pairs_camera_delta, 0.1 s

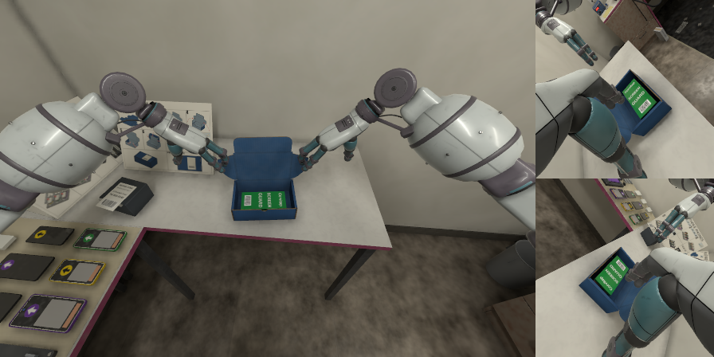R 185 -55 634, 0 50 87, -98 18 -10, 119, tips 21 -14 152, 30 130 154, 6 130 155. L -210 -46 622, -1 50 87, -99 -12 6, 119, tips 21 14 152, 30 -128 154, 5 -130 155. Base. Head -2 47. Camera 652, 0 -69 -73

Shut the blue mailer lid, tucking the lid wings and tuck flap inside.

R: position x=-8 y=-6 z=+6 rotation rx=+1.0 ry=-1.7 rz=-3.2 grip=-2 thumb thumb_x=+0 thumb_y=+8 thumb_z=+2 index index_x=+0 index_y=-3 index_z=+1 middle middle_x=+0 middle_y=-3 middle_z=+0 | L: position x=+7 y=-7 z=+6 rotation rx=+0.5 ry=+1.7 rz=+3.2 grip=-2 thumb thumb_x=+0 thumb_y=-7 thumb_z=+2 index index_x=+0 index_y=+3 index_z=+1 middle middle_x=+0 middle_y=+3 middle_z=+0 | base forward=+0 left=+0 turn_left=+0.0 | head pan=+0.0 tilt=-0.1
